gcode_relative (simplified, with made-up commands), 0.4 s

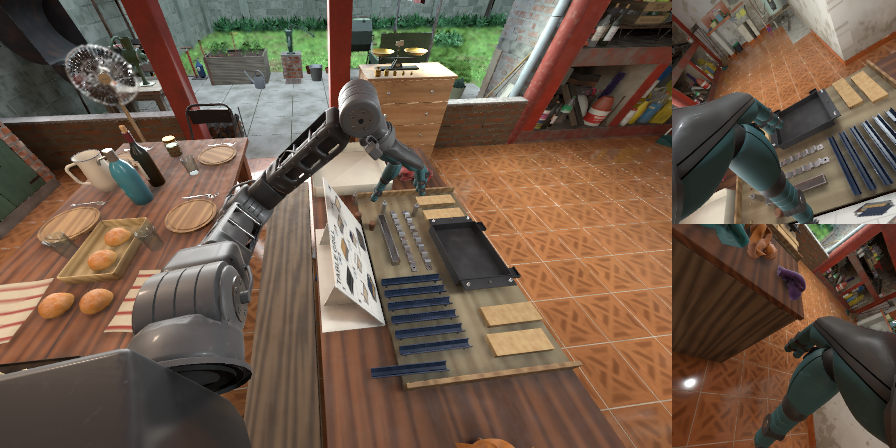R 398 -686 1022, 22 -14 -96, 53 85 0, 96, tips 15 -12 123, 21 106 124, 4 106 125, -13 107 122. L 422 476 1226, 0 0 -100, -100 0 0, 96, tips 15 12 123, 21 -106 124, 4 -106 125, -13 -107 122. Base. Head 77 46. Camera 179 78 1588, 16 67 -72, 97 -23 0

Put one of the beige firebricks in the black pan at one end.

M100 (base) 13.7 110.6 4.4
